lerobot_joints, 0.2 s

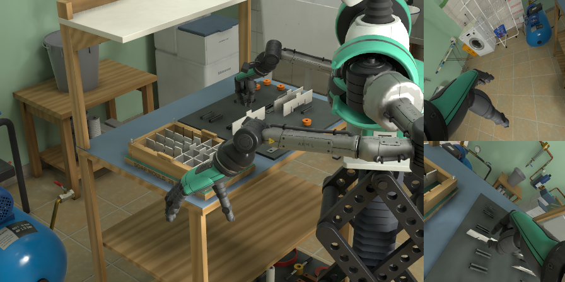R joints -14 37 14 119 16 -78 41, 402 -427 919, 0 0 -100, 82 -57 0, 6, tips 15 32 125, 16 61 126, 7 43 74, -10 40 66, -21 39 60. L joints 88 119 -89 129 82 -50 13, 336 449 1069, 0 0 -100, -100 0 0, 96, tips 15 12 123, 21 -106 124, 4 -106 125, -13 -107 122, -28 -104 102. Torso joints 351. Base. Camera 46 1548 1833, 21 -86 -47, -98 -22 -3
{"right_j1.pos": -13.7, "right_j2.pos": 37.0, "right_j3.pos": 14.1, "right_j4.pos": 119.3, "right_j5.pos": 16.2, "right_j6.pos": -77.7, "right_j7.pos": 41.4, "right_grip.pos": 6, "right_thumb_x.pos": 15.2, "right_thumb_y.pos": 31.8, "right_thumb_z.pos": 124.9, "right_index_x.pos": 15.6, "right_index_y.pos": 61.5, "right_index_z.pos": 125.7, "right_middle_x.pos": 6.7, "right_middle_y.pos": 43.3, "right_middle_z.pos": 73.8, "right_ring_x.pos": -9.6, "right_ring_y.pos": 40.2, "right_ring_z.pos": 65.9, "right_little_x.pos": -21.1, "right_little_y.pos": 39.0, "right_little_z.pos": 59.6, "left_j1.pos": 88.3, "left_j2.pos": 119.2, "left_j3.pos": -89.5, "left_j4.pos": 128.9, "left_j5.pos": 82.2, "left_j6.pos": -50.2, "left_j7.pos": 12.6, "left_grip.pos": 100, "left_thumb_x.pos": 15.1, "left_thumb_y.pos": 12.0, "left_thumb_z.pos": 123.1, "left_index_x.pos": 21.1, "left_index_y.pos": -105.7, "left_index_z.pos": 124.2, "left_middle_x.pos": 4.0, "left_middle_y.pos": -106.2, "left_middle_z.pos": 125.3, "left_ring_x.pos": -12.5, "left_ring_y.pos": -106.9, "left_ring_z.pos": 121.5, "left_little_x.pos": -28.1, "left_little_y.pos": -104.4, "left_little_z.pos": 102.2, "t1.pos": 351.2, "forward.pos": 0.0, "left.pos": 0.0, "turn_left.pos": 0.0}

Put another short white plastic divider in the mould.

{"right_j1.pos": -16.1, "right_j2.pos": 37.7, "right_j3.pos": 18.2, "right_j4.pos": 116.0, "right_j5.pos": 19.4, "right_j6.pos": -73.1, "right_j7.pos": 37.7, "right_grip.pos": 6, "right_thumb_x.pos": 15.0, "right_thumb_y.pos": 31.5, "right_thumb_z.pos": 124.9, "right_index_x.pos": 15.5, "right_index_y.pos": 60.6, "right_index_z.pos": 125.7, "right_middle_x.pos": 6.7, "right_middle_y.pos": 43.3, "right_middle_z.pos": 73.9, "right_ring_x.pos": -9.6, "right_ring_y.pos": 40.3, "right_ring_z.pos": 65.9, "right_little_x.pos": -21.1, "right_little_y.pos": 39.3, "right_little_z.pos": 60.0, "left_j1.pos": 88.3, "left_j2.pos": 119.2, "left_j3.pos": -89.5, "left_j4.pos": 128.9, "left_j5.pos": 82.2, "left_j6.pos": -50.2, "left_j7.pos": 12.6, "left_grip.pos": 100, "left_thumb_x.pos": 15.1, "left_thumb_y.pos": 12.0, "left_thumb_z.pos": 123.1, "left_index_x.pos": 21.1, "left_index_y.pos": -105.7, "left_index_z.pos": 124.2, "left_middle_x.pos": 4.0, "left_middle_y.pos": -106.2, "left_middle_z.pos": 125.3, "left_ring_x.pos": -12.5, "left_ring_y.pos": -106.9, "left_ring_z.pos": 121.5, "left_little_x.pos": -28.1, "left_little_y.pos": -104.4, "left_little_z.pos": 102.2, "t1.pos": 351.2, "forward.pos": 0.0, "left.pos": 0.0, "turn_left.pos": 0.0}
